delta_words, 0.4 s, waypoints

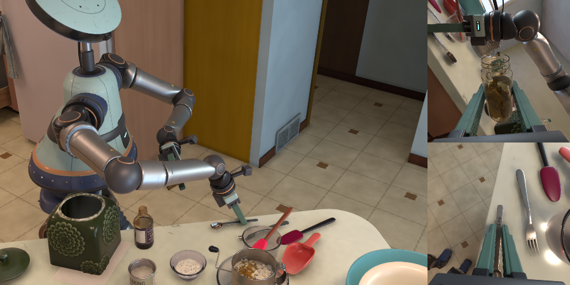R 120 968 1209, 42 90 13, 32 0 -95, 10. L -74 861 1254, 24 9 -97, -33 -93 -16, 44. Camera 982, 2 50 86, 100 -4 0

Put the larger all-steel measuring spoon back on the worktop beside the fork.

R right 1 up 7 tipaway 0 close 9 L right 10 down 5 near 10 tipaway 2 cw 1 tipright 7 close 10
